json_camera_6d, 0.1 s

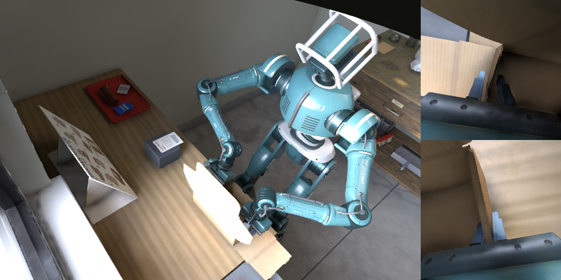R 0 199 1293, -40 78 48, -64 -62 46, 9. L 135 342 1146, -23 72 65, -62 -62 47, 25. Base. Camera 1957, 11 -67 -74
{"right": {"position": [0.000, 0.199, 1.293], "rotation": [-0.655, 0.122, -0.746, -0.639, -0.615, 0.461], "gripper": 0.009}, "left": {"position": [0.135, 0.342, 1.146], "rotation": [-0.748, 0.295, -0.594, -0.623, -0.623, 0.474], "gripper": 0.025}, "base": [0.000, 0.000, 0.000]}

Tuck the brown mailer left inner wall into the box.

{"right": {"position": [-0.002, 0.204, 1.299], "rotation": [-0.652, 0.118, -0.749, -0.639, -0.617, 0.460], "gripper": 0.000}, "left": {"position": [0.150, 0.312, 1.101], "rotation": [-0.738, 0.311, -0.599, -0.622, -0.657, 0.426], "gripper": 0.002}, "base": [0.000, 0.000, 0.000]}
